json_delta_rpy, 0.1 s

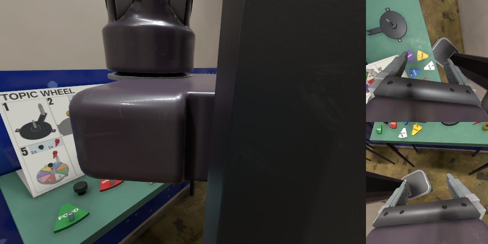R 319 -196 217, 7 63 -78, 97 -23 -11, 94. L 370 203 281, 9 -33 -94, -87 -48 8, 94. Base. Camera -225 124 361, 94 5 -32, 7 -100 3

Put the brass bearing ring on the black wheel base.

{"right": {"position": {"x": 0.0, "y": -0.4, "z": -0.1}}, "left": {"position": {"x": -0.1, "y": -0.4, "z": 0.1}}, "base": {"forward": 7.6, "left": -15.7, "turn_left": 1.6}}
